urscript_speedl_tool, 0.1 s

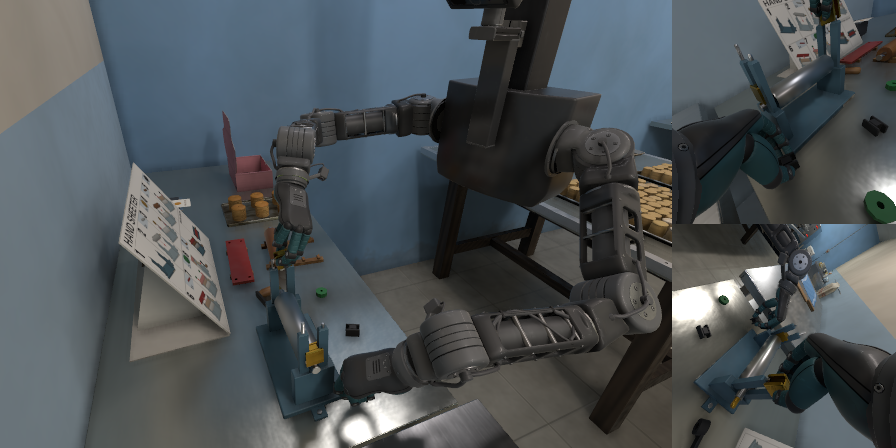R -94 398 597, -39 91 -15, 41 2 -91, 14, tips 16 32 124, 23 61 126, 7 61 125, -10 43 56. L 60 552 420, -1 96 27, 100 0 1, 14, tips 15 -33 124, 24 -62 125, 6 -62 125, -10 -42 56. Base. Camera 588, 1 48 88, 100 -3 0

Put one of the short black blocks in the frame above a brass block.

speedl(in_tool([-0.013, 0.003, -0.016, 0.00, 0.00, 0.00]), a=5) # right
rq_move(255) # right
set_thumb([-0.006, -0.014, 0.010]) # right
set_index([0.000, 0.000, 0.000]) # right
set_middle([0.000, 0.000, 0.000]) # right
set_ring([0.000, 0.000, 0.000]) # right
speedl(in_tool([0.006, 0.008, -0.059, 0.19, 0.00, -0.68]), a=5) # left
rq_move(255) # left
set_thumb([0.000, 0.000, 0.000]) # left
set_index([0.000, 0.000, 0.000]) # left
set_middle([0.000, 0.000, 0.000]) # left
set_ring([0.000, 0.000, 0.000]) # left
set_base([0.000, 0.000, 0.00])
